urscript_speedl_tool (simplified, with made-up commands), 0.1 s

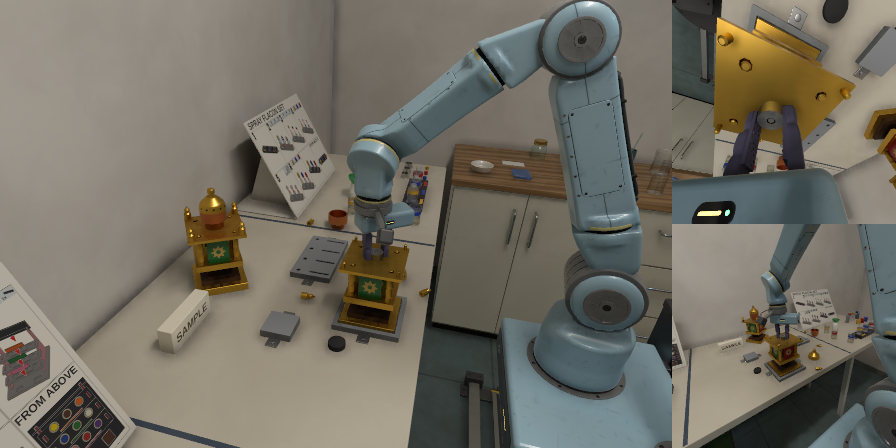R 79 438 729, 2 100 1, -93 2 -37, 25. Base. Camera 590, 2 46 89, 100 -3 0

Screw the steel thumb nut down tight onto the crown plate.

speedl(in_tool([-0.025, -0.003, 0.000, 0.00, 0.03, 2.13]), a=5)
rq_move(203)
set_base([0.000, 0.000, 0.00])
